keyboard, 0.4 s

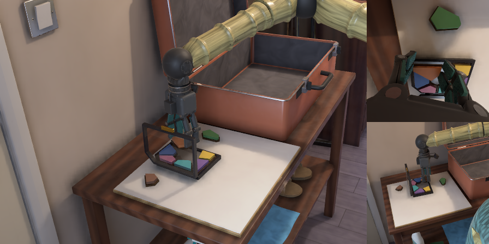R -46 688 1160, 0 100 0, 64 0 -77, 64. Camera 748, -3 48 87, 100 7 0

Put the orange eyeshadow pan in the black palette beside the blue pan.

> f4 x5
